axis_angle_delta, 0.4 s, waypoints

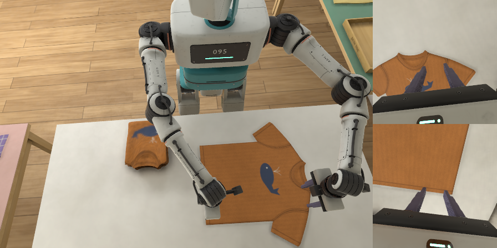R 614 -54 58, 0 0 -100, 100 3 0, 58. L 598 321 69, 0 0 -100, 100 9 0, 58. Base. Camera 716 -94 1006, -42 -4 -90, 2 100 -5

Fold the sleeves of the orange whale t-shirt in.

right position: 0.1 0.2 -3.2; rotation: 0.24 -0.06 0.97 0.2
left position: 0.3 0.5 -4.2; rotation: -0.03 -0.10 -0.99 2.8
base: 0.0 0.0 0.0
